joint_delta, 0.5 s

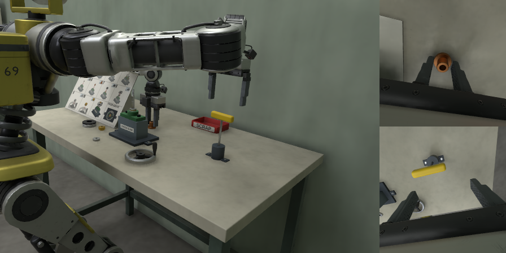R joints 103 66 -91 98 -83 101 -148, 435 -350 214, 0 0 -100, 1 -100 0, 104. L joints 86 16 -105 74 91 -73 58, 502 62 24, 0 0 -100, 0 -100 0, 36. Torso joints 363. Base. Camera -297 -838 388, 72 62 -30, 66 -74 6

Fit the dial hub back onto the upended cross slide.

R500500500501500500500500 L521509513523509477511464
